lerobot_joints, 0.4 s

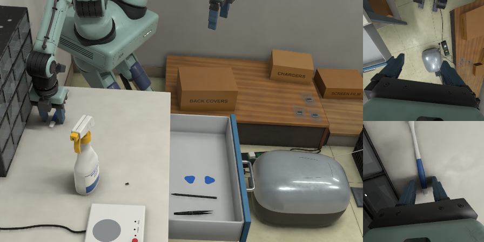R joints 57 19 -16 95 8 55 -8, 79 -579 814, -6 17 -98, 94 35 0, 42. L joints -34 27 -1 86 -22 72 39, 363 -3 981, 0 0 -100, 0 100 0, 94. Torso joints 282. Camera 869 -1446 1763, -30 71 -64, 89 44 8
{"right_j1.pos": 57.0, "right_j2.pos": 19.5, "right_j3.pos": -16.4, "right_j4.pos": 95.3, "right_j5.pos": 8.2, "right_j6.pos": 55.2, "right_j7.pos": -8.1, "right_grip.pos": 45, "left_j1.pos": -34.5, "left_j2.pos": 26.9, "left_j3.pos": -1.4, "left_j4.pos": 86.2, "left_j5.pos": -21.8, "left_j6.pos": 72.1, "left_j7.pos": 39.5, "left_grip.pos": 100, "t1.pos": 281.9}

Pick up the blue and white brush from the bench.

{"right_j1.pos": 57.0, "right_j2.pos": 19.5, "right_j3.pos": -16.4, "right_j4.pos": 95.2, "right_j5.pos": 8.2, "right_j6.pos": 55.3, "right_j7.pos": -8.1, "right_grip.pos": 0, "left_j1.pos": -34.5, "left_j2.pos": 26.9, "left_j3.pos": -1.4, "left_j4.pos": 86.2, "left_j5.pos": -21.8, "left_j6.pos": 72.1, "left_j7.pos": 39.5, "left_grip.pos": 100, "t1.pos": 281.9}
